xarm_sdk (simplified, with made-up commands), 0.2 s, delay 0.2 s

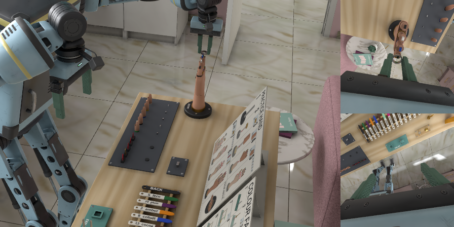R 401 -321 429, 0 0 -100, 0 -100 0, 110. L 480 426 245, -1 0 -100, -98 -19 1, 23. Base. Camera 1004 -1190 1100, -31 77 -56, 92 39 3
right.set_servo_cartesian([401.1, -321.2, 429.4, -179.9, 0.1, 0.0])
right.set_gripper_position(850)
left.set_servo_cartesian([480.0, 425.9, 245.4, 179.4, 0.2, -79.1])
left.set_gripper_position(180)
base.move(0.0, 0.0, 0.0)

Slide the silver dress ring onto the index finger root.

right.set_servo_cartesian([400.9, -321.4, 429.5, -179.9, 0.1, 0.0])
left.set_servo_cartesian([478.9, 425.1, 237.9, 179.5, 0.2, -79.1])
left.set_gripper_position(2)
base.move(-0.2, 0.2, 0.0)
